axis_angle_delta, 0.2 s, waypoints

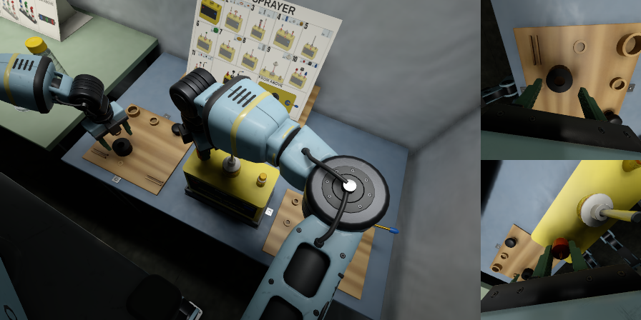R 473 14 207, -1 0 -100, -57 -82 0, 31. L 428 324 65, 0 0 -100, 98 -19 0, 71. Base. Camera 222 -203 769, 43 19 -88, 49 -87 6

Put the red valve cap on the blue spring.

right position: 0.0 0.0 0.0; rotation: -0.01 0.00 -1.00 49.0; gripper: 4.1
left position: 0.0 0.0 0.0; rotation: 0.46 0.89 -0.05 0.1
base: 0.0 -0.1 0.0
